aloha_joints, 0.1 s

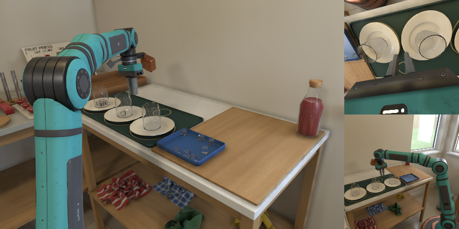R joints -31 15 77 -4 94 34, 693 355 145, -5 -11 -99, 6 99 -11, 16. Camera -60 -451 500, 72 57 -40, 61 -79 -4
[-0.534, 0.256, 1.347, -0.069, 1.636, 0.596, 0.15]

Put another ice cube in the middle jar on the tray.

[-0.438, 0.188, 1.437, -0.057, 1.610, 0.439, 0.19]
